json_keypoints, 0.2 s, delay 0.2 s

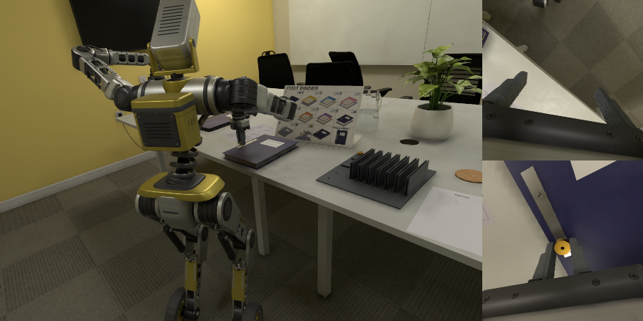R 446 -51 54, 0 0 -100, -62 -79 0, 23. L 364 301 274, 0 0 -100, 0 100 0, 110. Base. Camera -817 -524 548, 85 33 -40, 31 -94 -10
{"right": {"points": [446.0, -51.3, 174.2, 459.6, -33.9, 54.3, 432.7, -68.0, 54.2]}, "left": {"points": [364.3, 301.4, 394.4, 364.3, 366.3, 274.4, 364.3, 236.3, 274.5]}, "base": [0.0, 0.0, 0.000]}

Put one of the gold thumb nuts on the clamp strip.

{"right": {"points": [446.0, -51.4, 170.1, 453.8, -44.6, 50.1, 438.6, -57.5, 50.1]}}
